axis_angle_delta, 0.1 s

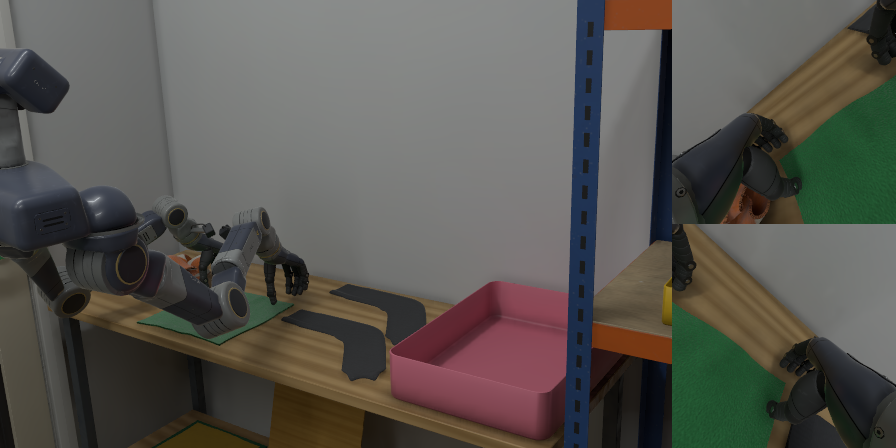R 660 51 833, 0 0 -100, 98 22 -1, 53, tips 15 12 125, 21 80 125, 4 80 125, -12 81 122, -27 83 109. L 620 258 832, 0 0 -100, -99 -12 0, 55, tips 15 -12 125, 21 -82 126, 4 -80 125, -12 -81 122, -27 -83 109. Base. Camera -518 -1350 1522, 67 69 -28, 70 -71 -5

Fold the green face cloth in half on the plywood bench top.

right position: 0.1 0.0 -1.7; rotation: 0.45 -0.89 0.00 0.6; gripper: 4.5; thumb: 0.0 0.3 0.0; index: 0.0 -0.5 0.0; middle: 0.0 -0.5 0.0; ring: 0.0 -0.5 0.0; little: 0.0 -0.3 0.0
left position: 0.1 0.0 -1.6; rotation: 0.43 -0.90 0.05 0.3; gripper: 4.7; thumb: 0.0 -0.3 0.0; index: 0.0 0.5 0.0; middle: 0.0 0.5 0.0; ring: 0.0 0.5 0.0; little: 0.0 0.4 0.0
base: 0.0 0.0 0.0
